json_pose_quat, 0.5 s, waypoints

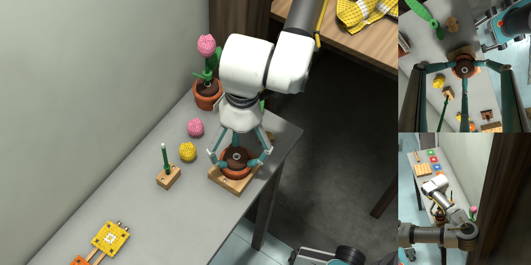R 430 -33 69, 0 2 -100, -50 86 2, 48, tips 0 -30 198, 26 16 199, -26 16 199. Camera 245 424 911, 28 -47 -84, -88 -48 -3
{"arm": {"position": [0.430, -0.033, 0.069], "rotation": [0.001, -0.260, 0.965, 0.011], "gripper": 0.048, "thumb": [0.000, -0.030, 0.198], "index": [0.026, 0.016, 0.199], "middle": [-0.026, 0.016, 0.199]}}

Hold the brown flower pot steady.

{"arm": {"position": [0.430, -0.033, 0.067], "gripper": 0.061, "thumb": [0.000, -0.037, 0.199], "index": [0.033, 0.019, 0.199], "middle": [-0.033, 0.019, 0.199]}}
